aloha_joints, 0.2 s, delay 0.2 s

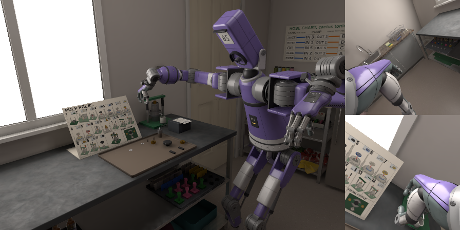R joints 116 91 -84 97 54 -92 81, 412 -601 216, 0 0 -100, 22 -98 0, 19, tips 17 23 107, 17 70 108, 6 44 74, -10 40 66. L joints 114 114 -59 122 97 -78 17, 329 452 322, 0 0 -100, -100 -9 0, 96, tips 15 12 123, 21 -106 124, 4 -106 125, -13 -107 122. Torso joints 431. Base. Camera 980 881 611, -44 -85 -29, -88 47 -3
[1.984, 1.982, -1.030, 2.136, 1.686, -1.363, 0.288, 1.00, 0.015, 0.012, 0.123, 0.021, -0.106, 0.124, 0.004, -0.106, 0.125, -0.013, -0.107, 0.122, 2.033, 1.589, -1.467, 1.700, 0.941, -1.598, 1.415, 0.20, 0.017, 0.023, 0.107, 0.017, 0.070, 0.108, 0.006, 0.044, 0.074, -0.010, 0.040, 0.066, 0.431, 0.000, 0.000, 0.000]

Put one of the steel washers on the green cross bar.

[1.983, 1.983, -1.033, 2.136, 1.685, -1.360, 0.288, 1.00, 0.015, 0.012, 0.123, 0.021, -0.106, 0.124, 0.004, -0.106, 0.125, -0.013, -0.107, 0.122, 1.932, 1.372, -1.519, 1.679, 0.907, -1.608, 1.679, 0.17, 0.017, 0.024, 0.106, 0.017, 0.069, 0.107, 0.006, 0.044, 0.075, -0.010, 0.040, 0.066, 0.432, 0.000, 0.000, 0.000]
